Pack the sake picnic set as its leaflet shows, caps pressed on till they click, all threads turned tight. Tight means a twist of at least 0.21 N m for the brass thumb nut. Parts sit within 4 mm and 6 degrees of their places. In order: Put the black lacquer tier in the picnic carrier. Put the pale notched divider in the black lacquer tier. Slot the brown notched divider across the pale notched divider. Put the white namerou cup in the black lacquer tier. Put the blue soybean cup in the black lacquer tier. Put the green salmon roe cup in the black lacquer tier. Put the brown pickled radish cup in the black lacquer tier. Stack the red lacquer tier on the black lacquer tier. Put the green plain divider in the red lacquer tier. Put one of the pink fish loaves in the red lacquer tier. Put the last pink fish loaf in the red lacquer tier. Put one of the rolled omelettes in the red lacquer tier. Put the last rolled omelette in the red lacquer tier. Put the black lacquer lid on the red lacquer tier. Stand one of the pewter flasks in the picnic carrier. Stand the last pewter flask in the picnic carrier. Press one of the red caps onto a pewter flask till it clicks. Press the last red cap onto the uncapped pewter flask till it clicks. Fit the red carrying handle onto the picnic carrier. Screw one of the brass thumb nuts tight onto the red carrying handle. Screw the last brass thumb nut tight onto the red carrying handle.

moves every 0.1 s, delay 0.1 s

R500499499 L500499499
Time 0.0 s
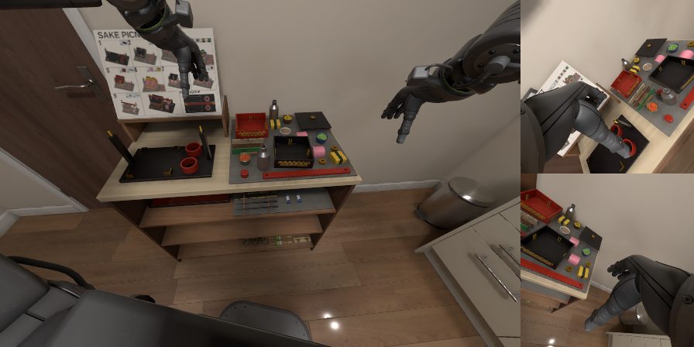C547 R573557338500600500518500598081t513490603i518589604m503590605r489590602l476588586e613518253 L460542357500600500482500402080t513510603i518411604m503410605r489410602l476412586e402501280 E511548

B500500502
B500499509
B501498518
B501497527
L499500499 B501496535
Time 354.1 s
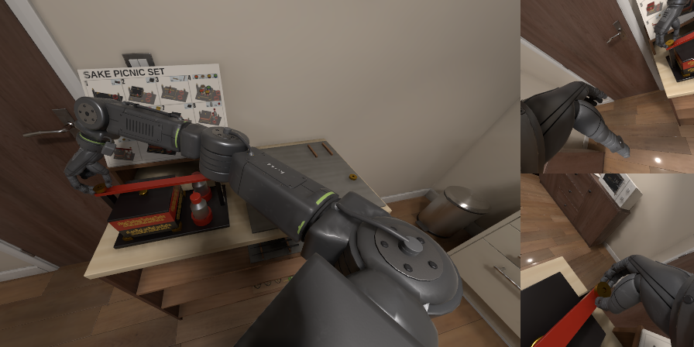C542 R390587331500600500411500455022t512521604i520556605m506555605r492534552l483533547e481555326 L372544243500600500568500426080t513510603i518411604m503410605r489410602l476412586e407518154 E458543

R503499499500523500500r500500498l500500498e516499514
R502499500500523500500
R502499500500524501500t505514497m499492497r500500498l500500498
R502499500500524501500t506515496i499494498m499491496r500500498
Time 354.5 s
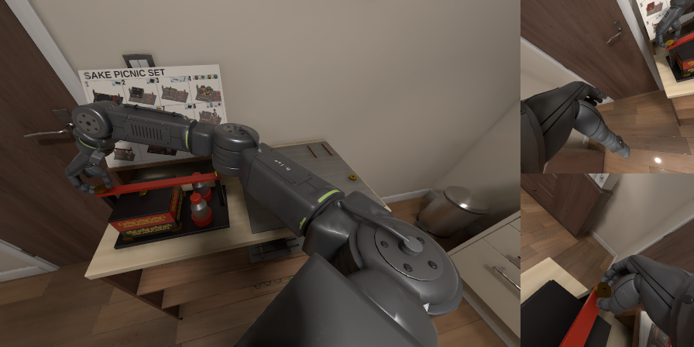C542 R390588331500600500403500477022t510521604i520556605m506556606r492534551l482533546e485556329 L372544243500600500568500426080t513510603i518411604m503410605r489410602l476412586e407518154 E458543

R502499500500524501500t507517495i498493498m499490496l500501498e506493505
R502499500499524500500t507519495i498492498m499489496r500501498
R502499500499524500500t508519494
R502499500500524500500l500501499
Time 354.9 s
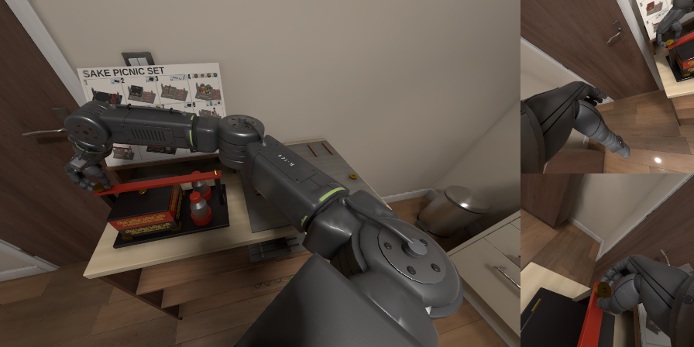C542 R390586331500600500400500505021t509522604i520556605m505556605r492534548l482534544e488552332 L372543243500600500568500426080t513510603i518411604m503410605r489410602l476412586e407517155 E458543

R502499500500523500500r500501499
R501499500500519500500
R501499500500514500500t510519494i498491497m500489495
R502499500500511500500
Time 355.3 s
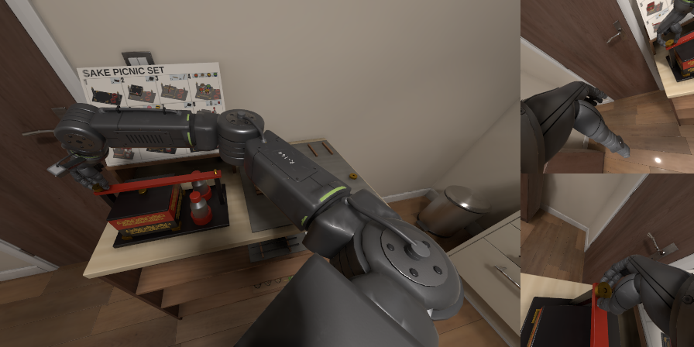C542 R390586331500600500404500529022t509521604i520555605m505556606r492535547l482535543e488549332 L372543243500600500568500426080t513510603i518411604m503410605r489410602l476412586e407517155 E458543

R502499501500509500500
R502499501500509500500e496494497
R502499501500508500500
R502499501500508500500
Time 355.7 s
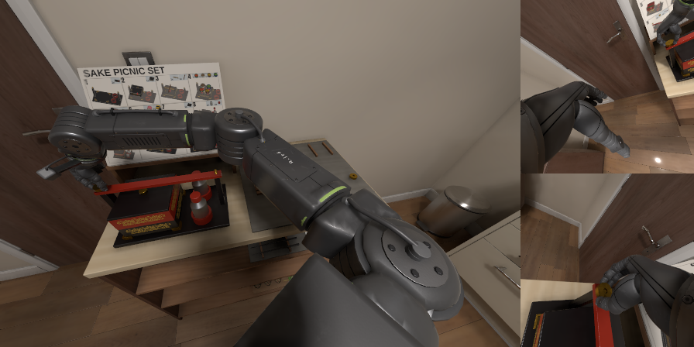C542 R390586331500600500408500539021t512522604i520554605m505557605r492535547l482535543e487549331 L372543243500600500568500426080t513510603i518411604m503410605r489410602l476412586e407517155 E458543

R503499502500509500500
R503499502500509500500
R502499500500498500500
Rt508518494i498494498m499487495r499501500
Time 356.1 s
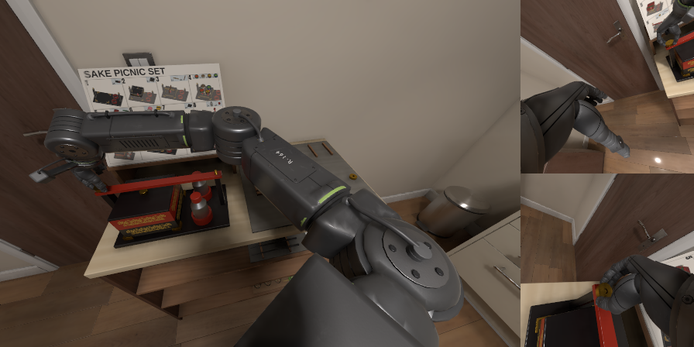C542 R390587331500600500412500547021t511522604i520554604m506557605r492535547l482535543e487548331 L372543243500600500568500426080t513510603i518411604m503410605r489410602l476412586e407517155 E458543

hold
hold
hold
R502499501500504500500
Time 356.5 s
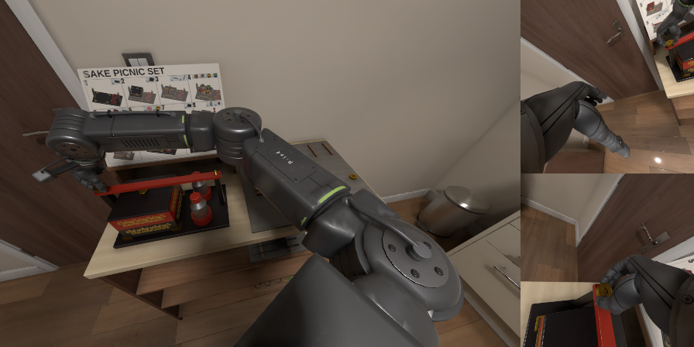C542 R390587330500600500409500542021t513522604i520554604m505557605r491536547l482535543e487548331 L372543243500600500568500426080t513510603i518411604m503410605r489410602l476412586e407517155 E458543

R502499501500507500500
R502499501500510500500
R502499501500510500500
R502499501500511500500
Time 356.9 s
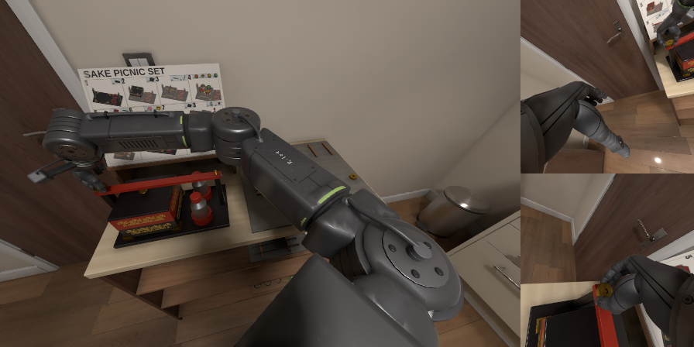C542 R390587330500600500412500548021t513522604i520554604m505557605r491536547l482535543e486548330 L372543243500600500568500426080t513510603i518411604m503410605r489410602l476412586e407517155 E458543

R502499501500510500500
R502499501500508500500
hold
hold
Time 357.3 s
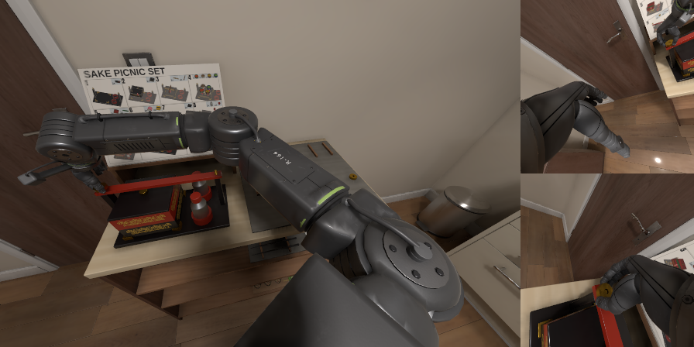C542 R390587330500600500417500556021t512522604i520554604m505557605r491536547l482535543e485547329 L372543243500600500568500426080t513510603i518411604m503410605r489410602l476412586e407517155 E458543

hold
R502499500500500500500
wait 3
R502499501t507516496i499495499m499488495
R503499502500502500500t503507499i500498500m500495499
Rt500499500i500501500m500501500
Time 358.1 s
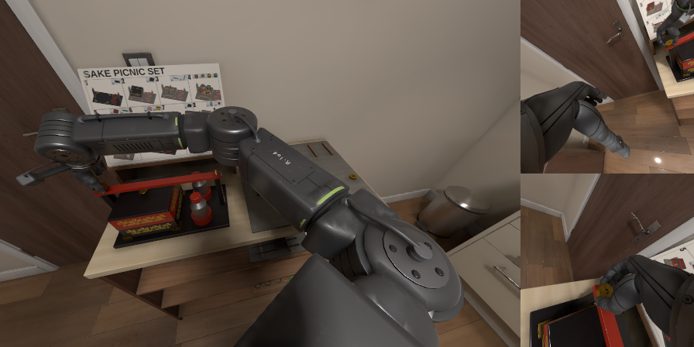C542 R390587330500600500417500556021t512522604i520553604m505557605r491536547l482535543e485547329 L372543243500600500568500426080t513510603i518411604m503410605r489410602l476412586e407517155 E458543

hold
Rt500498500i499502500m500501500
Rt501498500i499502500m500502500
R502497500t501496500i499504500m500504500
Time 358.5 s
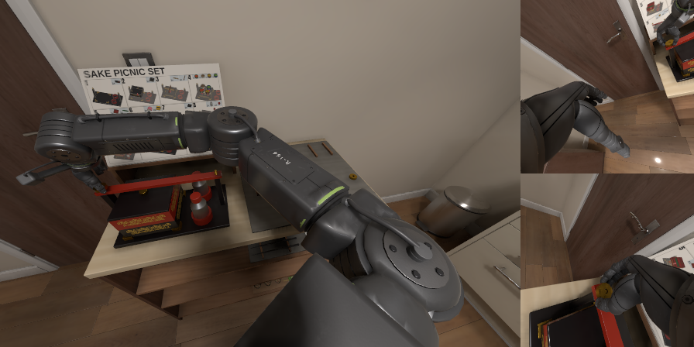C542 R390587331500600500418500557025t511520604i520556605m506559606r491536547l482535543e485547329 L372543243500600500568500426080t513510603i518411604m503410605r489410602l476412586e407517155 E458543

R503494500t501491500i500511500m500509499r500500503l501498502
R507486500i500513500m500507499l500498505
R515478502t500495500i500507500r501497504l500499503e511484506
R532476507r500498504l500500502e528478516
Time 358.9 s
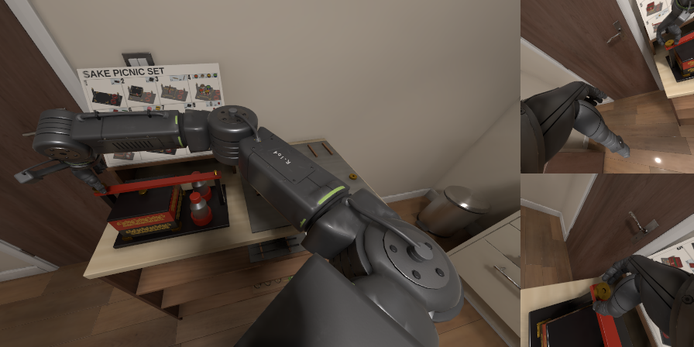C542 R390585331500600500418500558041t512513604i520566605m506567605r491536549l482533545e485546329 L372543243500600500568500426080t513510603i518411604m503410605r489410602l476412586e407518155 E458543

R548479511r500500503l501500501e544473523
R562485515500499500500r500501503e557475527
R568489517r500500502l500500501e562482526
R570493518l500500501
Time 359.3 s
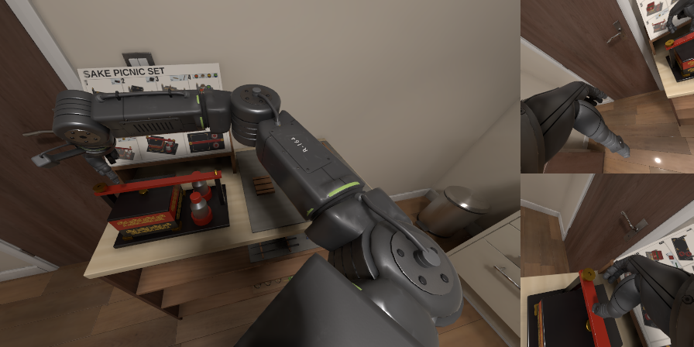C542 R403578334499600500418499558044t512511604i520568605m506568605r492535553l482533547e498538336 L372543243500600500568500426080t513510603i518411604m503410605r489410602l476412586e407517155 E458543

R569495519499499499500l500500501
R569498519r500500501l500500501
R569499519l500500501
R570501519l500500502e568507506
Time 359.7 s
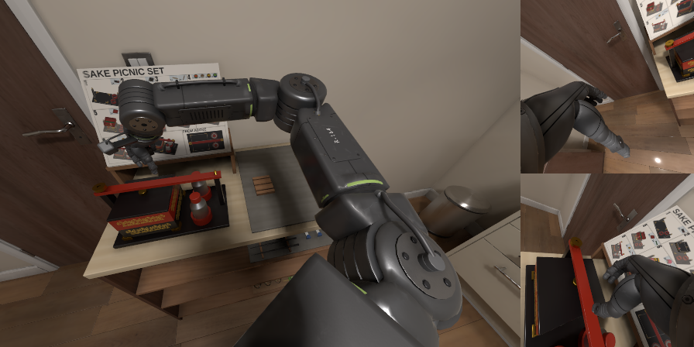C542 R426576340498600500418499557044t512511604i520568605m506568605r492534555l482533548e520537344 L371543243500600500568500426080t513510603i518411604m503410605r489410602l476412586e407518154 E458543

R570503520500499499500
R569505520
R569507520
R568508520
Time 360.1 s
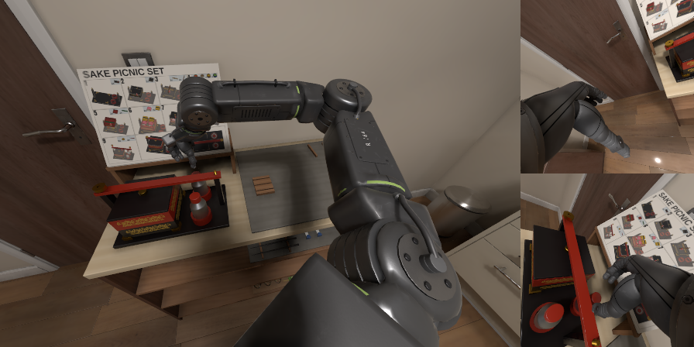C542 R452577348499600501417498556044t512511604i520568605m506568605r492534555l482533550e550542344 L371543243500600500568500426080t513510603i518411604m503410605r489410602l476412586e406518154 E458543

R568509519
R568511519
R568512518499499499500
R569513518
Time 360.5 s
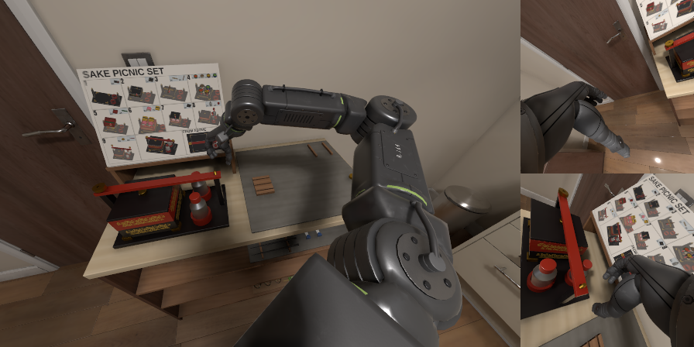C542 R471580354499600500417499556044t512511604i520568605m506568605r492534555l482533550e566547339 L371543243500600500568500426080t513510603i518411604m503410605r489410602l476412586e406518154 E458543

R568513518500499499500
R568514518
R568514517
R567514517
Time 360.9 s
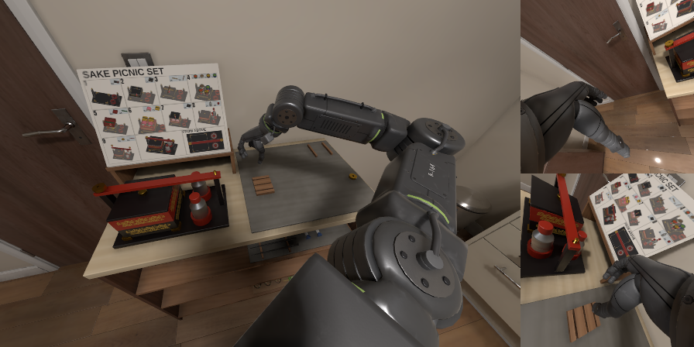C542 R494584360499600500417499555044t512511604i520568605m506568605r492534555l482533550e585554327 L371543243500600500568500426080t513510603i518411604m503410605r489410602l476412586e406518155 E458543

R567515516e532517459
R567515515
R567515514
R567516514500499499500
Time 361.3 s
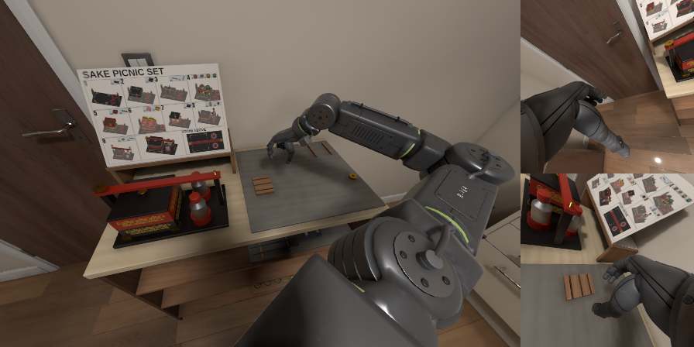C542 R516590366499600500416499555044t512511604i520568605m506568605r492534555l482533550e597560313 L371543243500600500568500426080t513510603i518411604m503410605r489410602l476412586e406517155 E458543

R567516514e515512469
R567516513e512512472
R567516512e509512476
R567517512
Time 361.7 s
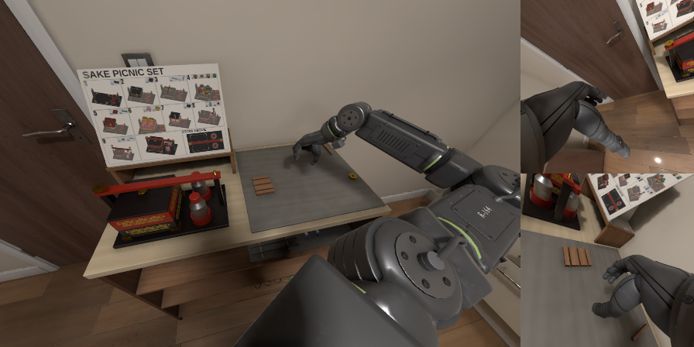C542 R539595371499600500416500554044t512511604i520568605m506568605r492534555l482533550e603564302 L371543243500600500568500426080t513510603i518411604m503410605r489410602l476412586e406517155 E458543

R567517512
R567518511
R566518511e503498492
R566519510500499499500e502494496
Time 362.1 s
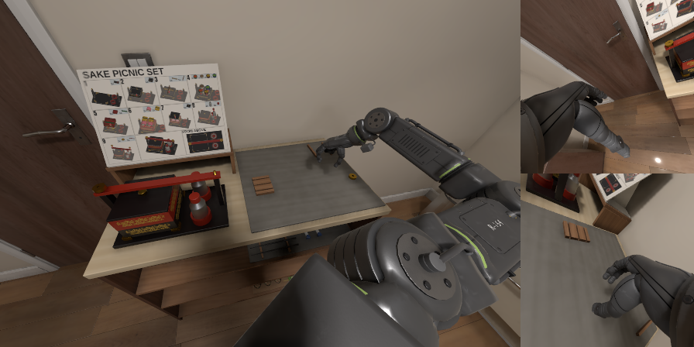C542 R562601376499600500416500554044t512511604i520568605m506568605r492534555l482533550e605567296 L371543243500600500568500426080t513510603i518411604m503410605r489410602l476412586e406517155 E458543

R565520510e500492502
R560521509e498492507
R552521507e497494508
R536523505e497496509
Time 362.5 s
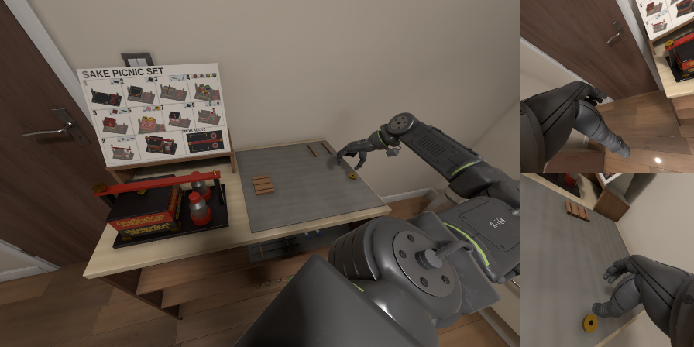C542 R583608379499600500415499553044t512511604i520568605m506568605r492534555l482533550e605565296 L371543243500600500568500426080t513510603i518411604m503410605r489410602l476412586e406517155 E458543

R520523503
R508516501
hold
hold
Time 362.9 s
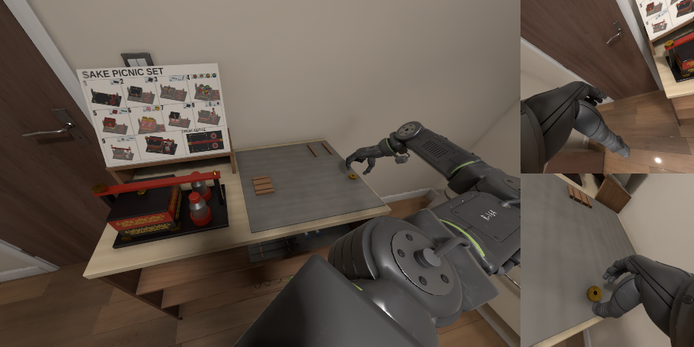C542 R593616381500600499415500553044t512511604i520568605m506568605r492534555l482533550e604564298 L371543243500600500568500426080t513510603i518411604m503410605r489410602l476412586e406517155 E458543

R499500499501500500500
hold
hold
hold
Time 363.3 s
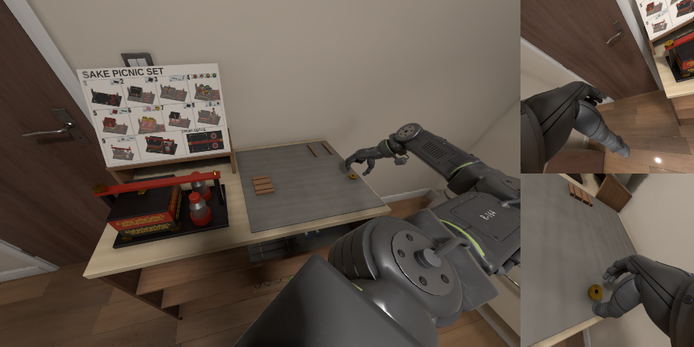C542 R593616381500600500415500553044t512511604i520568605m506568605r492534555l482533550e604565298 L371543243500600500568500426080t513510603i518411604m503410605r489410602l476412586e406517155 E458543

hold
hold
R498499499
R498499498
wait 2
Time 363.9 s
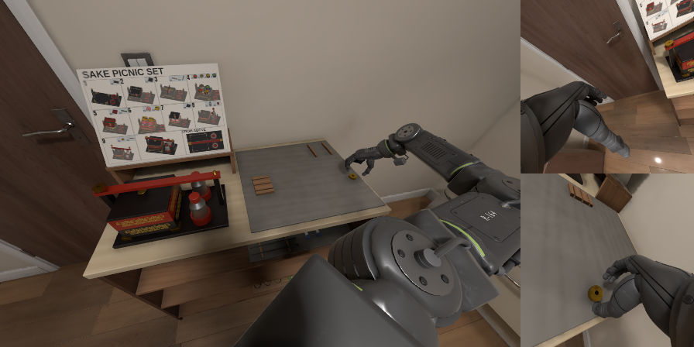C542 R592616381500600500415500553044t512511604i520568605m506568605r492534555l482533550e604565298 L371543243500600500568500426080t513510603i518411604m503410605r489410602l476412586e406517155 E458543

R500499499
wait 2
R500507501500496500500
R499515502500493500500
R499519502
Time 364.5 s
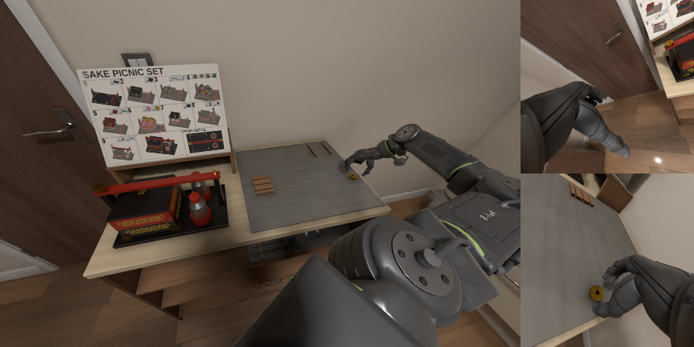C542 R593618381500600500414500551044t512511604i520568605m506568605r492534555l482533550e604565298 L371543243500600500568500426080t513510603i518411604m503410605r489410602l476412586e406517155 E458543

R499518501
R500512500500499499500
hold
hold
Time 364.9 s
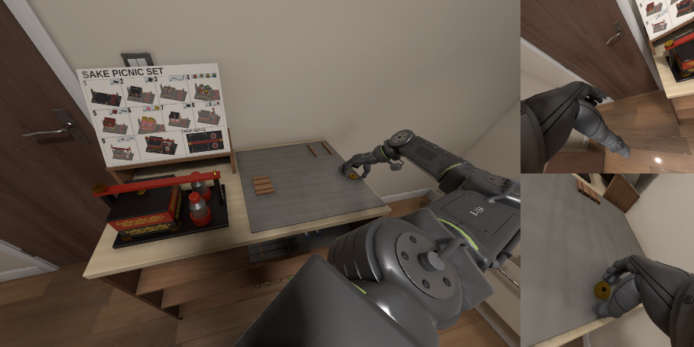C542 R592623381500600500412500548044t512511604i520568605m506568605r492534555l482533550e603566301 L371543243500600500568500426080t513510603i518411604m503410605r489410602l476412586e406517155 E458543

R500499499500500500500t500503500i500497500m500498500
Rt500505500i500495500m500495500
R500499499
Rt500504500i500495500m500495500
Rt500504500i500496500m500496500
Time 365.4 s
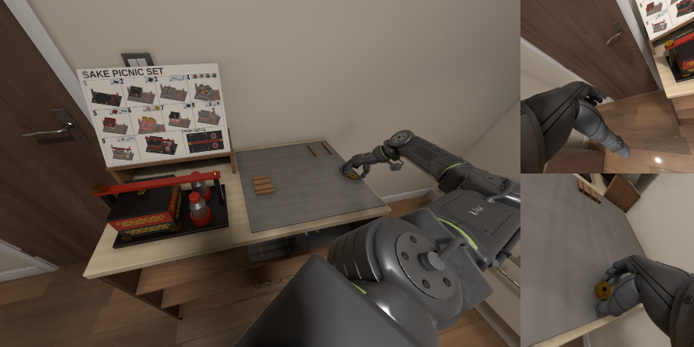C542 R592623381500600500412500547036t512515604i520563605m506564605r492534555l482533550e603566302 L371543243500600500568500426080t513510603i518411604m503410605r489410602l476412586e406517155 E458543

Ri500496500m500496500
Rt500503500i500496500m500496500
Rt500504500i500496500m500496500
Ri500496500m500496500
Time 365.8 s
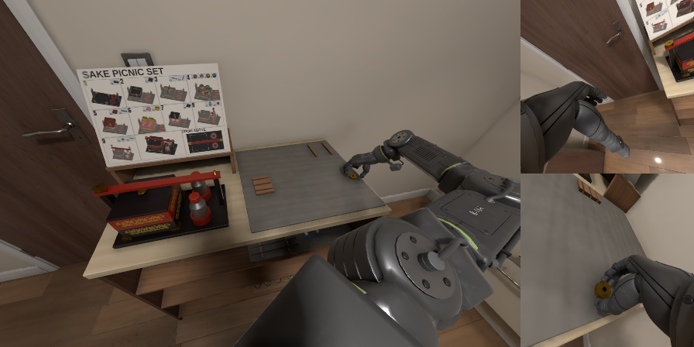C542 R592623381500600500412500548027t512519604i520558605m506559605r492534555l482533550e603566302 L371543243500600500568500426080t513510603i518411604m503410605r489410602l476412586e406517155 E458543

Rt500504500i500501500m500496500
Rt500499500m500498500
Rt501504499i500498499l501500499
Rt501509498i500495499m499497498r500500498l501500498
Rt501507499i500496500m499498499
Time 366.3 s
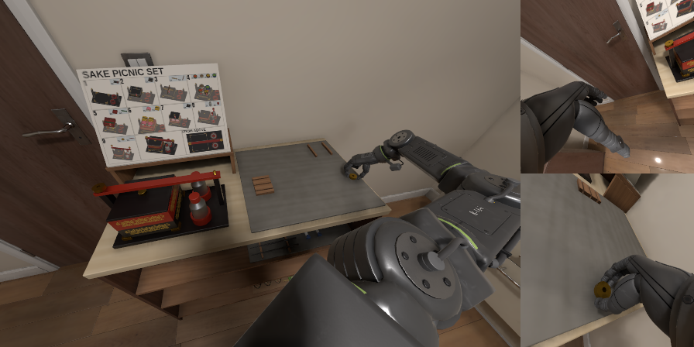C542 R592623381500600500412500548025t512520604i520558605m506556605r492534555l482533550e603566302 L371543243500600500568500426080t513510603i518411604m503410605r489410602l476412586e406517155 E458543

R498498499t500507499m500497499r500500497l501500498
R491490498500499500500l500500498
R480481496500498500500t500508498i499495499m500496499r500500498
R464475493500497500500r500500498l500500498
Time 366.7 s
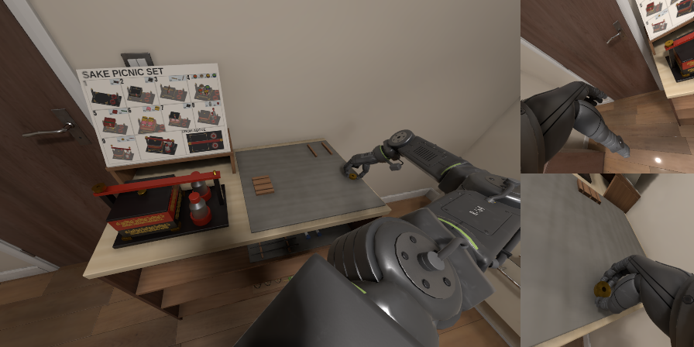C542 R592623381500600500412500547023t513521604i520557605m505556605r492534553l483533548e603566301 L371543243500600500568500426080t513510603i518411604m503410605r489410602l476412586e406517155 E458543

R450473490500496500500
R441474488500496501500t501510498i499494499m500495499r500500498l501501498
R438476486500496501500t501511498r500500498
R437477484500496501500t501512497i499493498m500494498r500500498l500501498
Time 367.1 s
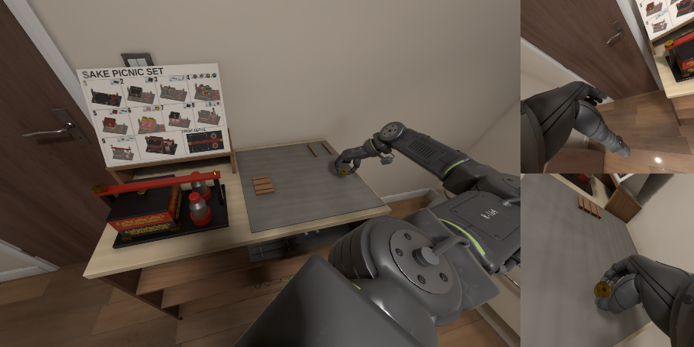C542 R577615379501600500410501544022t512521604i520557605m505556605r492534551l482533546e605563298 L371543243500600500568500426080t513510603i518411604m503410605r489410602l476412586e406517155 E458543

R437477482500496501500r500501498e500495501
R437476481500497501500e499497503
R438476481500497501500m500495498l500501499
R438475481500497501500
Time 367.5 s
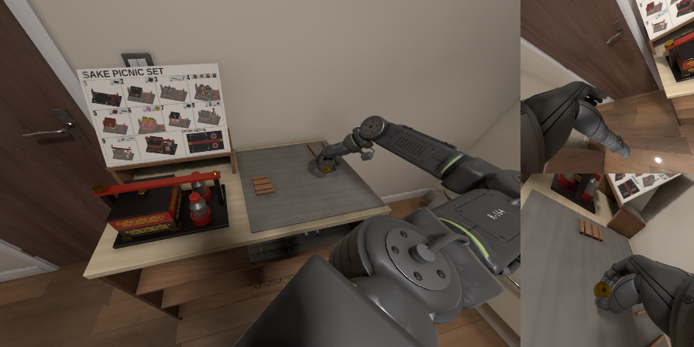C542 R556607373501600500408501540022t512521604i520557605m505555605r492535548l482534544e605561298 L371543243500600500568500426080t513510603i518411604m503410605r489410602l476412586e406517155 E458543

R438475481500497501500r500501499
R438475480499497501500
R439475480499497501500
R439475481
